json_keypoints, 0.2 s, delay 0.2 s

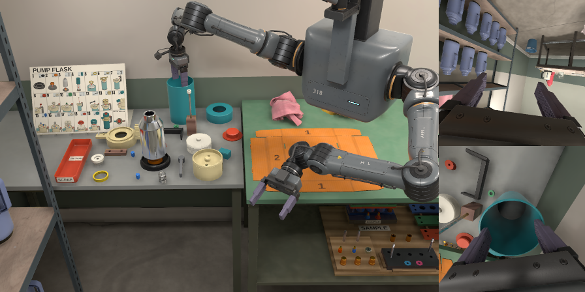R 82 -744 937, 0 0 -100, -39 -92 0, 84. L 537 20 924, 92 0 -39, 0 100 0, 94. Base. Camera 1435 575 1876, -64 -52 -57, -62 79 -3
{"right": {"points": [82.0, -744.3, 1056.9, 102.0, -696.6, 936.8, 61.6, -792.3, 937.0]}, "left": {"points": [426.4, 19.5, 971.0, 536.8, 76.8, 924.2, 537.0, -37.2, 924.1]}, "base": [0.0, 0.0, 0.000]}

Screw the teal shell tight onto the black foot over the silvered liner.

{"right": {"points": [81.9, -744.1, 1057.1, 104.1, -691.9, 937.0, 59.8, -796.9, 937.2]}, "left": {"points": [426.6, 19.6, 971.2, 537.0, 76.9, 924.4, 537.3, -37.1, 924.3]}}
